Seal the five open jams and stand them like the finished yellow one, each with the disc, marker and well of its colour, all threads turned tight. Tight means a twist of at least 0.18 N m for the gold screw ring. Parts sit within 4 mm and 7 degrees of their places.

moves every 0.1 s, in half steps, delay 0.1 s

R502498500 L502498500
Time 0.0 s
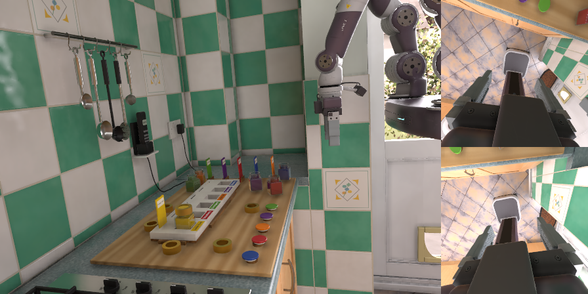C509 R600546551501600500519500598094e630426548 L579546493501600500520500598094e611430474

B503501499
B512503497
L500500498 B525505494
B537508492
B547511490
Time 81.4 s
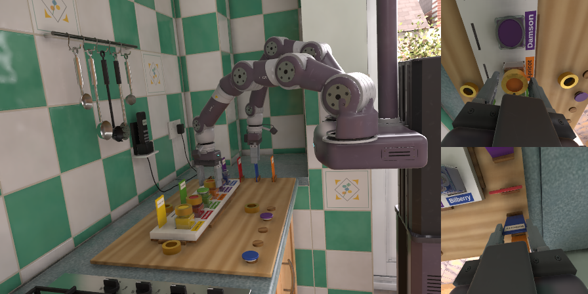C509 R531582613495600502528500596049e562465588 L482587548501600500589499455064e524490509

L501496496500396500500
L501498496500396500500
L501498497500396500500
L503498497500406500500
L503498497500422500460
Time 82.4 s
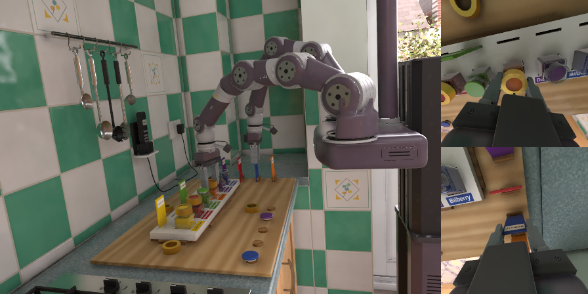C509 R531582613495600502528500596049e562465588 L482587548500600500563500578051e524490509

L501500497500566500500
L501500497500592500500
L501500497500606500500
L501500497500610500500
L501500497500612500500
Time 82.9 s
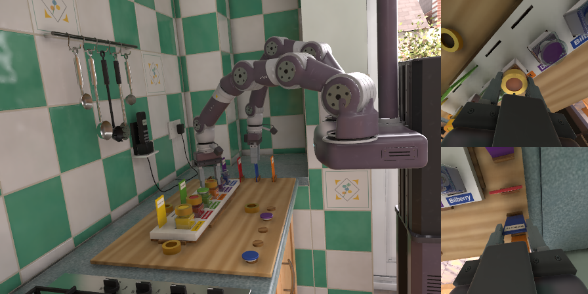C509 R531582613495600502528500596049e561465588 L482587548500600500599500514051e524490509

L501500497500612500500
L502500499500612500500
L504500499500612500500
L504500499500612500500
L503500497502612499500
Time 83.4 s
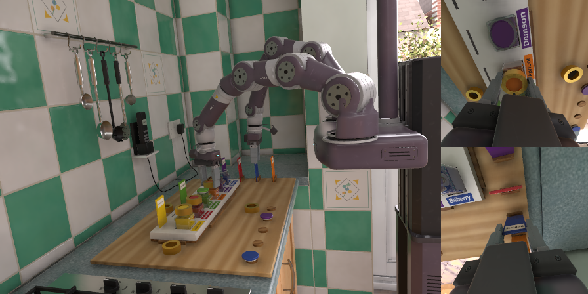C509 R531582613495600502528500596049e561465588 L482587548501600499562499421051e524491509

L503500497501608497500
L503500497500598500500
L501500497500584500500
L501500497500554500490
L501498497500520500490
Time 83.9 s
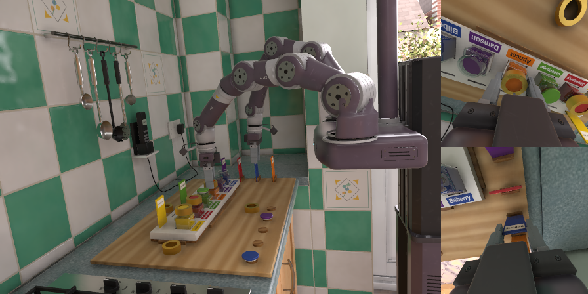C509 R532582613495600502528500596049e561465588 L482587548501600499480500402052e524491509

L501498497500506500490
L501498497500502500500
hold
hold
L501498497500512500500
L501498497500522500500
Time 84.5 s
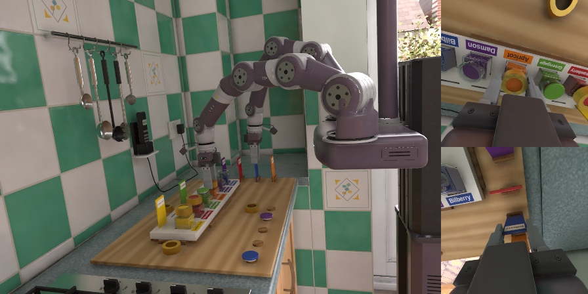C509 R531582613495600502528500596049e562465588 L482588548501600499476500403051e524491509

L501498497500520500500
hold
hold
hold
hold
R501490497 L503498497500506500514
